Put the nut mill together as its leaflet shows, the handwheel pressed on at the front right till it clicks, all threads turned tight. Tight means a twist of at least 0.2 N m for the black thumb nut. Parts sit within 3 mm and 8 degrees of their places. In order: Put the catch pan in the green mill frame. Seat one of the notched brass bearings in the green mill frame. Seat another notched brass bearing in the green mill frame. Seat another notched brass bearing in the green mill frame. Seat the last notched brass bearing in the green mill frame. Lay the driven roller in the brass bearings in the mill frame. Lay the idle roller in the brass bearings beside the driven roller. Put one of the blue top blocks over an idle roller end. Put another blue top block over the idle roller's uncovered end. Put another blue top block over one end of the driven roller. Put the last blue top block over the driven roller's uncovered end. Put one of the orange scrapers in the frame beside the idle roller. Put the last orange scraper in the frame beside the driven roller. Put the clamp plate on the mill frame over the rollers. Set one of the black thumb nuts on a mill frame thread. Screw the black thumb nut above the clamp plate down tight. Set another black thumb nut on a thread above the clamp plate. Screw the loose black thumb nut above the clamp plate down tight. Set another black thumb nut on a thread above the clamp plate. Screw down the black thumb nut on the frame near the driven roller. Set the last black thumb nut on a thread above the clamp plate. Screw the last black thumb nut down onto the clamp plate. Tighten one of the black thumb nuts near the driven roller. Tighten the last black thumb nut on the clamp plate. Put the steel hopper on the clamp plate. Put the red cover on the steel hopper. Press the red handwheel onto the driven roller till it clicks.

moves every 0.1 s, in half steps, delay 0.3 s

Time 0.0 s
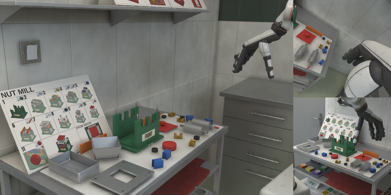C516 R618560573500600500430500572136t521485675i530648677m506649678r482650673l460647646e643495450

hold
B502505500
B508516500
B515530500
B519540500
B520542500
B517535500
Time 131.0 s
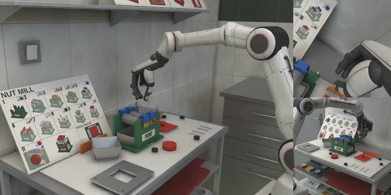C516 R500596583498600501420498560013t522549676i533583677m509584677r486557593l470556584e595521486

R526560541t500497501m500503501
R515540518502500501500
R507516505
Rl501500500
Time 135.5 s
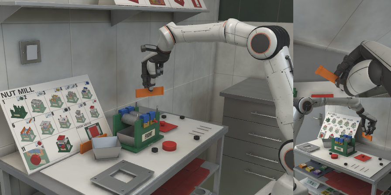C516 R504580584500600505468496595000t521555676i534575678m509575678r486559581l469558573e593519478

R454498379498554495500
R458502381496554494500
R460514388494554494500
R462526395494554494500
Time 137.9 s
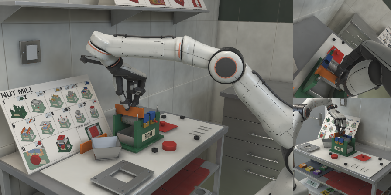C516 R485589533511599503558491581000t521555676i534575678m509575678r486560580l469559572e562535470

R505508498504500506500
R505510498506500506500
R504514499504500506500
R504516499
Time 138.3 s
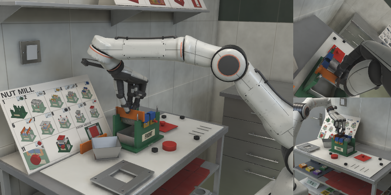C516 R485592532508600504558492581000t521555676i534575678m509575678r486560580l469559572e564533469

R504514499
hold
hold
hold
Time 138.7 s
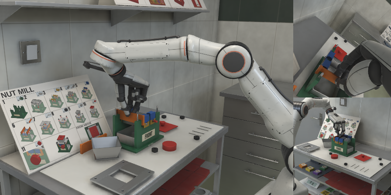C516 R485596532506600507558491581000t521555676i534575678m509575678r486560580l469559572e566531468

hold
hold
R504498501
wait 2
Rt502515495i498492497m500493497r500501500
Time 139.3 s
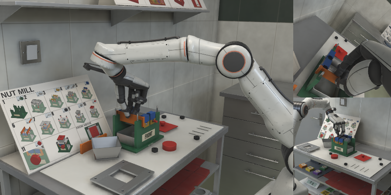C516 R485596532506600507558491581000t521555676i534575678m509575678r486560580l469559572e566531468

Rt501507498i499496499m500497499
Rt500499500i500501500m499500500r500499500
Rt500499500i500501500m499501500r500499500
Rt500499500i500502500m500502500
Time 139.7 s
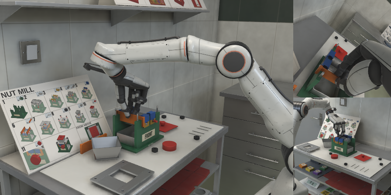C516 R485596532506600507558491581000t522555676i534575678m509576678r486561580l469559572e566531468

Rt500499500i500502500m500503500
Rt500497500i500504500m500504500
Rt500494500i500508500m500507500r500499506l501497503
Rr500499505l501497508
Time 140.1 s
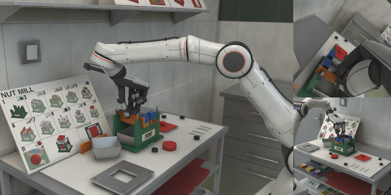C516 R485596532506600507558491581004t521553676i534577678m509578678r486560580l469559572e566531468

Rt500498501r500498510l501498506
Rl500499504
R504484499i500502500r500499506l500501504
R504464499i500501500l500501504
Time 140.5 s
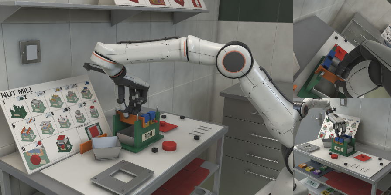C516 R485596532506600507558491581016t521547676i534584678m509585678r486558586l469556578e566531468

R494448498499486502500r500500503l500501504
R482446498500466500500i500499500
R470456494500450500500l501499501
R458470491497442501500l501499501
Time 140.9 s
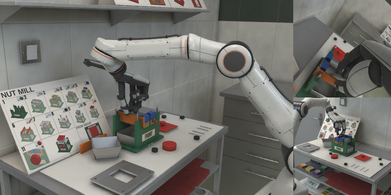C516 R485590532505600507555492583016t521548677i534586678m509585678r486557592l469557582e567530468

R450484490497438501500
R450492490499436502500
R450498490499436504500
R450502490498436506500
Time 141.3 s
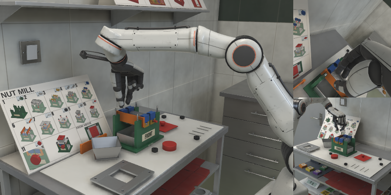C516 R476584531504600506517493598016t521548677i534585678m509585678r486557593l470556584e573526465

R450512490498436506500
R452520491498436506500
R454540492499436504500
R458558493498438506500
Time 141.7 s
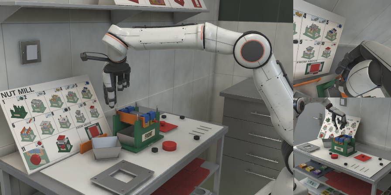C516 R464585529501600505470495595016t521548677i534585678m509585678r486557594l470556584e578522465

R467580497496442505500
R477594498496450505500
R488590498498464506500
R496568499498480506500
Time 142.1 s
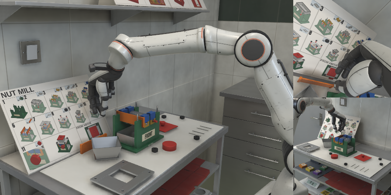C516 R455597527500600503431497572016t521548677i534585678m509585678r486557594l470556584e578523468

R502536501499490504500
R504516501
hold
R503498499
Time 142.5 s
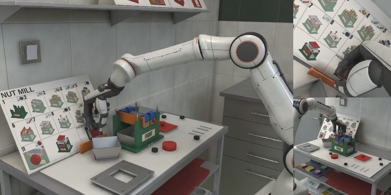C516 R453612527498600502418497558016t521548677i534585678m509585678r486557594l470556584e577524471

hold
hold
R503512499501500503500
R503526499
R503536499
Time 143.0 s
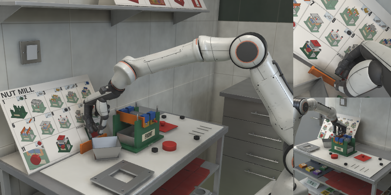C516 R453613527497600502418497557016t521548677i534585678m509585678r486557594l470556584e577524471

R502532501
R502520501
R502504501502500501500
hold
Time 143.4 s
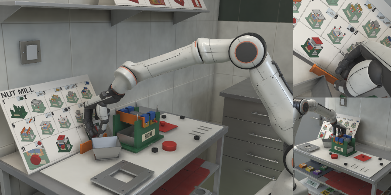C516 R453619527497600502418496557016t521548677i534585678m509585678r486557594l470556584e576525471

R503496499
hold
hold
Rt500507500i500494500m500495500
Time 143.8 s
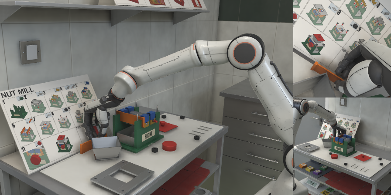C516 R452621527497600503418495557016t521548677i534585678m509585678r486557594l470556584e575525471

hold
Rt500507500i500494500m500494500
Rt500506500i500494500m500494500
Rt500505500i500494500m500494500
Rt500503499i499498499m500499499
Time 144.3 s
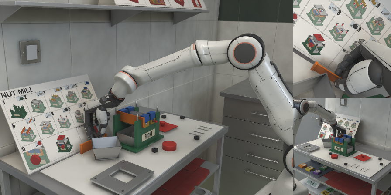C516 R452621527497600503418495557004t521555677i534579678m509580678r486557594l470556584e575525471

Rt501510496i499497498m500497498r500500499l500500499
Rt502518493i498494497m500495496r500500496l500500496
Rt502521492i498491496m499491495l501501496
Rt502519493i498490496r500500496l501501496
